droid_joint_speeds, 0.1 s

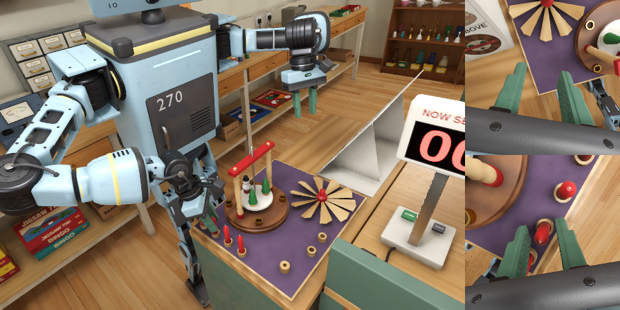R joints 85 52 -100 123 62 -62 34, 386 -173 66, 22 21 -95, 68 -73 0, 30. L joints 95 42 -72 111 87 -99 41, 437 173 274, 16 -8 -98, -45 -89 0, 36. Torso joints 515. Base. Camera 846 -459 665, -63 52 -58, 69 71 -10

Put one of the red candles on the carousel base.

[0.00, 0.00, 0.00, 0.00, 0.00, 0.00, 0.00, 1.00, 0.00, 0.00, 0.00, 0.00, 0.00, 0.00, 0.00, 0.67, 0.000, 0.000, 0.000, 0.00]
